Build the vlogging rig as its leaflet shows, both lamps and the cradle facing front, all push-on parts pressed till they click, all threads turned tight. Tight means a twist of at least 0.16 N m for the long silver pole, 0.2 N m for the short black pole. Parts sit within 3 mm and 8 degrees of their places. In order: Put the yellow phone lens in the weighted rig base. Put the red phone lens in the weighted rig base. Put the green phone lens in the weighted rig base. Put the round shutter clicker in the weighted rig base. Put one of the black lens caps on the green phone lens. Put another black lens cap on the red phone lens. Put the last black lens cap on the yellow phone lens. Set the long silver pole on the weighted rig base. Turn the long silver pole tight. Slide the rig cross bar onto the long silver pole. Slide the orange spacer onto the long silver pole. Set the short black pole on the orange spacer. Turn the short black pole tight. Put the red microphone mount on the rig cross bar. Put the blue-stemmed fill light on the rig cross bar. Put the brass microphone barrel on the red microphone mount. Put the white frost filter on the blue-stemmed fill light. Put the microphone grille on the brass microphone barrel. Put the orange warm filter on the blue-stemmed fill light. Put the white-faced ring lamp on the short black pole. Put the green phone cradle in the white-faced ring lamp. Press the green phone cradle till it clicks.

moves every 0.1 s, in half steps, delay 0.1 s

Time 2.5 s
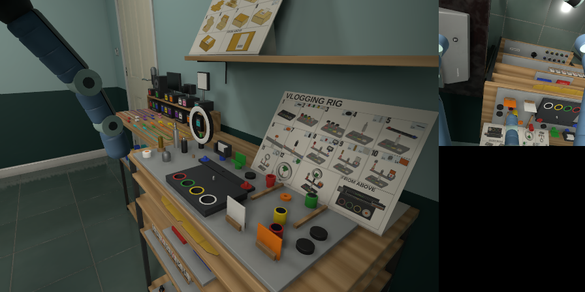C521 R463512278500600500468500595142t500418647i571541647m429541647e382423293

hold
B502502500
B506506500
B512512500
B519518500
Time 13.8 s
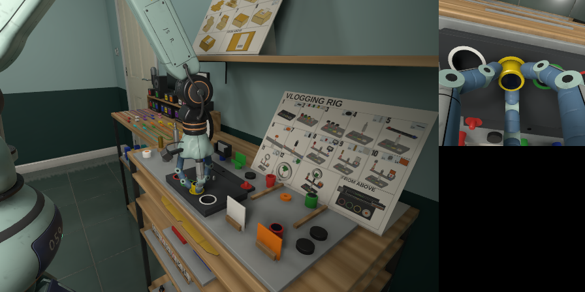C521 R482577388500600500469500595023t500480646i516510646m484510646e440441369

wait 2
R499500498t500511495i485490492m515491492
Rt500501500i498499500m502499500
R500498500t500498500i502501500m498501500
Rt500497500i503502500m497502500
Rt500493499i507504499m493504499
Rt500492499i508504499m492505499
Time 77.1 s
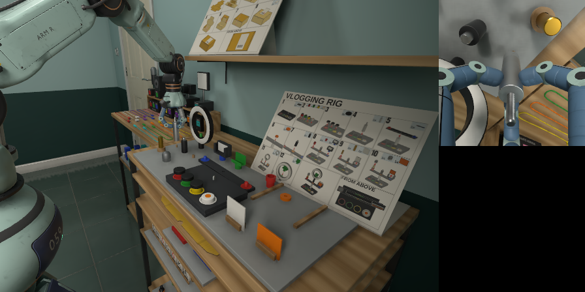C521 R453560481499600499427500569019t500481632i515508633m485508632e423457411

R532430440500476500500
R542448427500474500500
R548466418497472500500
R550480414497472500500
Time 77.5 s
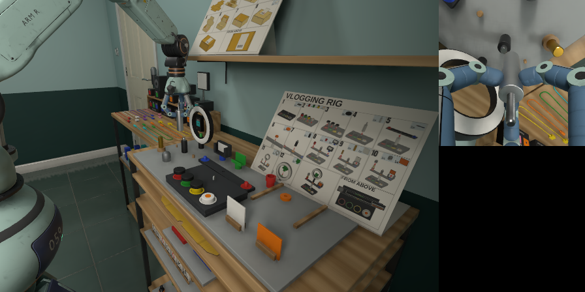C521 R462549466500600500415500553019t500481632i515508633m485508632e424446399

R551490415500472500500
R553498411500472500500
R551504412497474500500
R551510412499474498500
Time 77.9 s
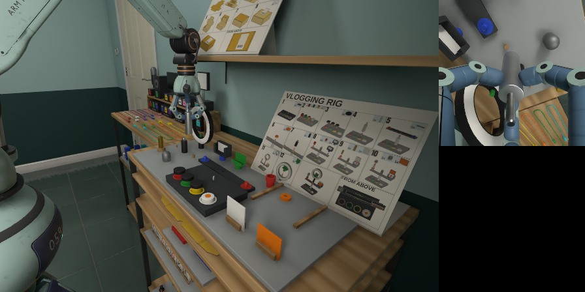C521 R473548447500600499406500534019t500481632i515508633m485508632e427440388

R550516414499474498500
R551520412499472498500
R550522414499472498500
R545524415497474500500
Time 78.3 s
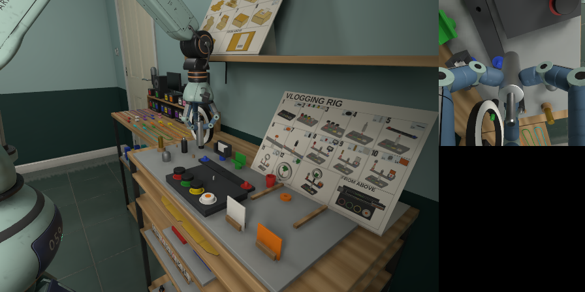C521 R484552428500600500401500514019t500481632i515508633m485508632e431439380

R544528416497474500500
R542530420499474498500
R532528430500476500500
R523524444500480500500
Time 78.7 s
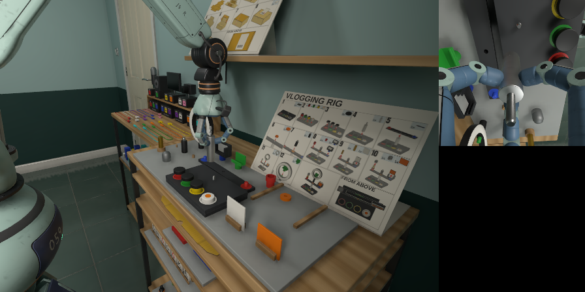C521 R492558410500600500400500495019t500481632i515508633m485508632e436440374

R512520460499484498500
R503514475499488498500
R498512484499492498500
R497506492
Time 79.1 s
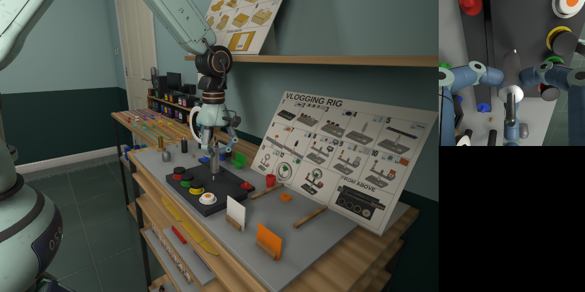C521 R494562404501600499401501485019t500481632i515508633m485508632e438440372

hold
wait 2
R500502500
R500506500501500502500
R500510500
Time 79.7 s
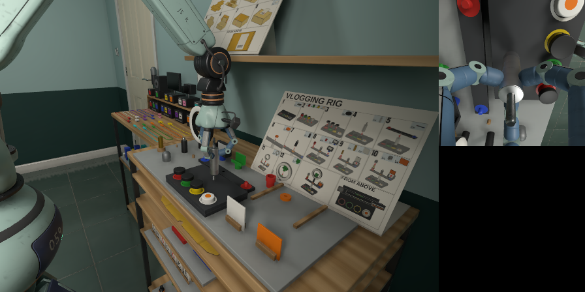C521 R493563403501600499401501485019t500481632i515508633m485508632e438440372

R500510500501500502500
R499510498
R500510500
R500510500
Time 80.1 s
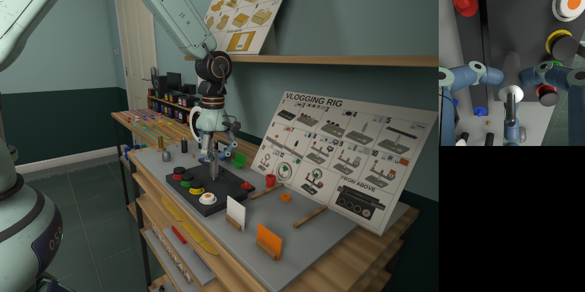C521 R493565403500600500401500485019t500481632i515508633m485508632e439442373

R500510500
R500510500
R500500500
hold
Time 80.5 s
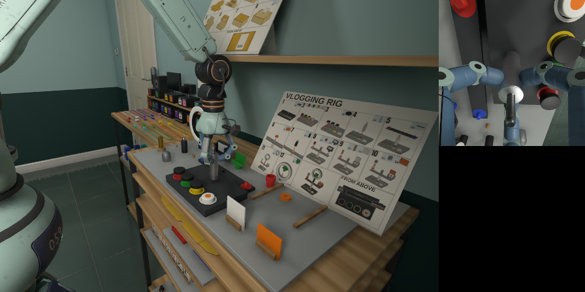C521 R493567403500600500401500485019t500481632i515508632m485508632e440442373

Rm514494490
hold
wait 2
R500500500500546500500
R500500500500590500500
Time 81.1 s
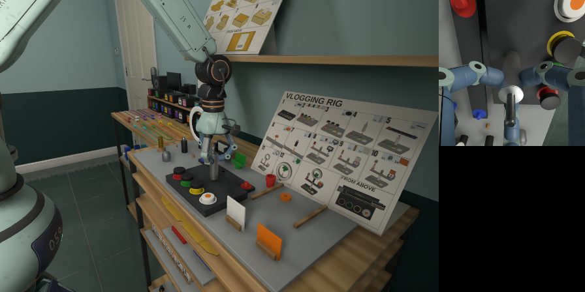C521 R493566403500600500400500498019t500481632i515508632m485508632e440442373

R500500500500606500500
R502500499500608500500
R500500497500608500500
R499500498500606500500
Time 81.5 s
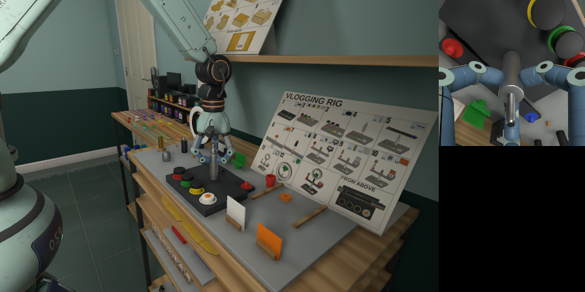C521 R494567403500600500430500571019t500481632i515508632m485508632e440442373

R499500498501608502500
R499500498503608500500
R499498498500608500500
R499498498500608500500
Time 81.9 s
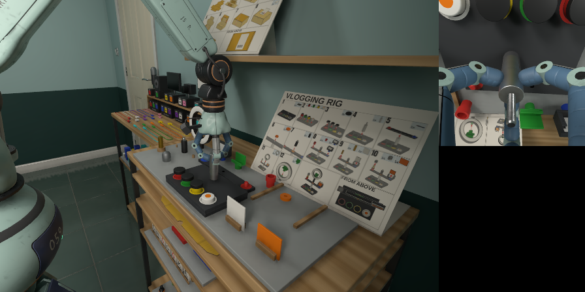C521 R494567404500600500504500600019t500482632i515508632m485509632e440442373

R499498498500608500500
R499498498500606500500
R499498498500606500500t500508496i485493490m514493490
R499498498500608500500
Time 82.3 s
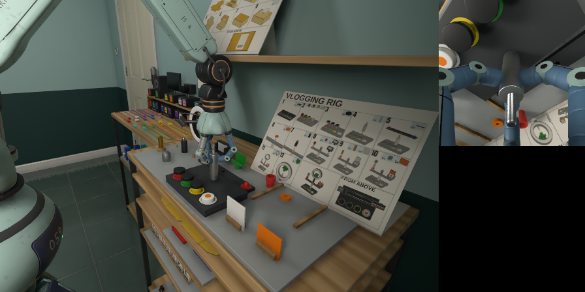C521 R494567403500600500575500566019t500482632i515508633m485509632e440442373

R497498500502608499500
R497498500502608499500
R497498500500608500500
R497498500500608500500
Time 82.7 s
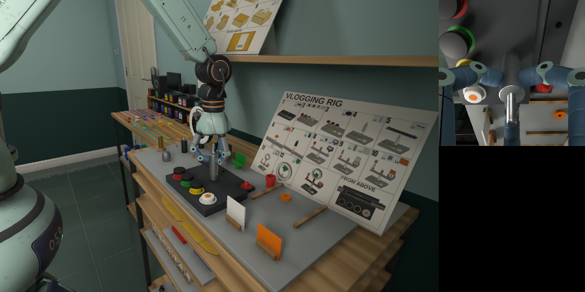C521 R494567403500600500599500490019t500482632i515508633m485509632e440442373

R497498500500606500500
R497498500500608500500
R497498500500610500500
R498498501500606500500
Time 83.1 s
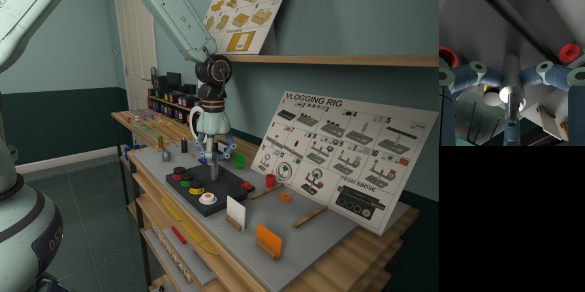C521 R494567403500600500561500421019t500482632i515508633m485509632e440442373

R498498501500608500500
R498498501500608500500
R500498500500606500500
R500498500500608500500
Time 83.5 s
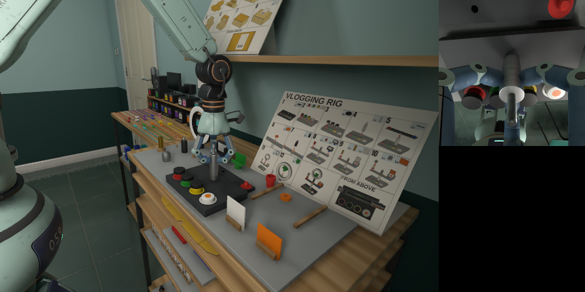C521 R494567403499600500484500401019t500482632i515508633m485509632e440442373

R498498501500608500500
R500498500500602500500t500506497i488495493m511494493
R500498500500562500500t500502499i496498498m504498498
R500498500500520500500t500499500i501500500m499500500
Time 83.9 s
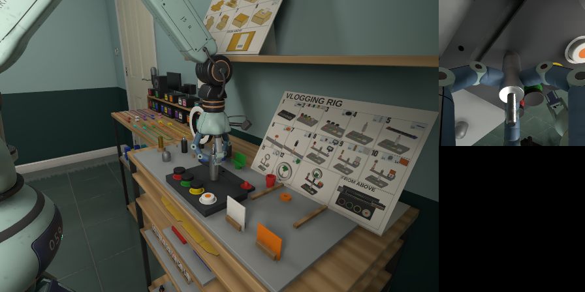C521 R493567403499600500426499432020t500481632i515508633m485509633e440442373

R500500500500504500500t500497500i503501500m497502500
R500500500500492500500t500495499i504503499m496503499
R500500500500454500500t500493499i506504499m494504499
R500500500500414500500t500496500m495503500
